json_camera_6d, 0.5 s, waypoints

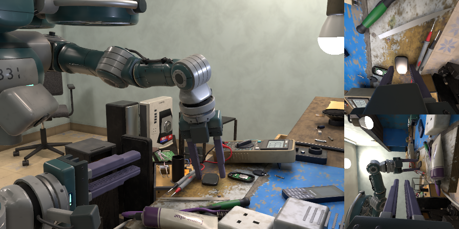R -63 77 499, 60 -17 78, -4 97 25, 14. L 82 125 688, 20 89 41, -96 11 25, 39. Camera 290, 0 -98 -22
{"right": {"position": [-0.063, 0.077, 0.499], "rotation": [0.800, 0.178, -0.573, -0.040, 0.969, 0.246], "gripper": 0.014}, "left": {"position": [0.082, 0.125, 0.688], "rotation": [-0.175, 0.449, -0.876, -0.963, 0.107, 0.247], "gripper": 0.039}}

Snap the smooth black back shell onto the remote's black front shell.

{"right": {"position": [-0.063, 0.077, 0.499], "rotation": [0.800, 0.178, -0.572, -0.040, 0.969, 0.245], "gripper": 0.014}, "left": {"position": [0.082, 0.121, 0.685], "rotation": [-0.216, 0.174, -0.961, -0.974, 0.032, 0.225], "gripper": 0.039}}
